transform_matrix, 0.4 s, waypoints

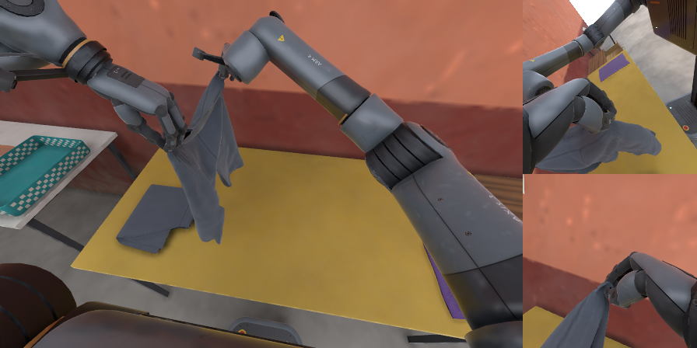R 715 220 720, 38 49 -79, 90 1 43, 0, tips 18 46 120, 25 59 124, 6 57 124, -13 53 121. L 383 240 723, 0 0 -100, -16 99 0, 0, tips 17 -48 119, 24 -56 123, 6 -59 124, -13 -55 121. Base. Head 9 49. Camera 128 12 963, 65 10 -75, 15 -99 0
right matrix: -0.216 0.901 0.377 0.715 0.873 0.005 0.488 0.220 0.437 0.434 -0.788 0.720; gripper: 0.000; thumb: 0.018 0.046 0.120; index: 0.025 0.059 0.124; middle: 0.006 0.057 0.124; ring: -0.013 0.053 0.121
left matrix: -0.987 -0.162 -0.004 0.383 -0.162 0.987 -0.003 0.240 0.005 -0.002 -1.000 0.723; gripper: 0.000; thumb: 0.017 -0.048 0.119; index: 0.024 -0.056 0.123; middle: 0.006 -0.059 0.124; ring: -0.013 -0.055 0.121
base: 0.000 0.000 0.000
head: 0.151 0.850

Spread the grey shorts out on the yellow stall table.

right matrix: -0.216 0.900 0.378 0.715 0.873 0.005 0.488 0.220 0.438 0.435 -0.787 0.720; thumb: 0.021 0.064 0.111; index: 0.024 0.042 0.117; middle: 0.006 0.049 0.120; ring: -0.013 0.052 0.121
left matrix: -0.987 -0.162 -0.004 0.382 -0.162 0.987 -0.003 0.240 0.004 -0.002 -1.000 0.724; thumb: 0.021 -0.064 0.111; index: 0.023 -0.046 0.119; middle: 0.006 -0.051 0.120
head: 0.153 0.849
